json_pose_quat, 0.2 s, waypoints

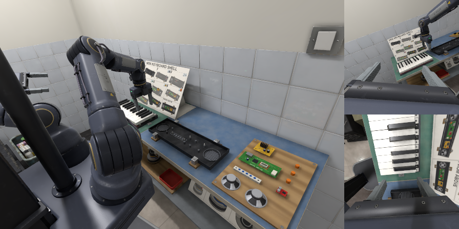R 487 103 105, 0 -1 -100, 97 -25 0, 79. L 216 486 296, 87 -44 -22, -49 -78 -38, 110. Base. Camera -137 -533 546, 70 51 -51, 54 -84 -10
{"right": {"position": [0.487, 0.103, 0.105], "rotation": [0.003, 0.791, 0.612, -0.001], "gripper": 0.079}, "left": {"position": [0.216, 0.486, 0.296], "rotation": [0.023, 0.707, -0.327, 0.626], "gripper": 0.110}, "base": [0.000, 0.000, 0.000]}

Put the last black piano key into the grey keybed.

{"right": {"position": [0.472, 0.093, 0.143]}, "left": {"position": [0.216, 0.487, 0.296], "rotation": [0.022, 0.707, -0.328, 0.626]}}
